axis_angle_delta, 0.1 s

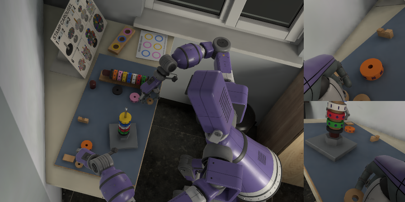R 430 -207 39, -19 28 -94, 83 56 0, 18, tips 17 23 107, 18 69 108, 6 44 66, -10 40 59. L 624 165 33, -4 -13 -99, -94 35 0, 27, tips 16 -18 106, 16 -76 107, 6 -43 75, -10 -40 66. Base. Camera 390 740 1539, 2 -54 -84, -97 -21 12

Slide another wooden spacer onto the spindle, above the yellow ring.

right position: 1.1 2.7 4.6; rotation: 0.00 0.02 -1.00 3.3; gripper: 0.3; thumb: 0.0 0.3 -0.2; index: 0.0 -0.6 -0.2; middle: 0.0 0.0 -0.2; ring: 0.0 0.1 -0.2
left position: 0.0 0.0 0.0; gripper: 2.7; thumb: 0.0 0.0 0.0; index: 0.0 0.1 0.0; middle: -0.1 0.0 0.0; ring: 0.0 -0.1 0.0
base: 0.0 0.0 0.0
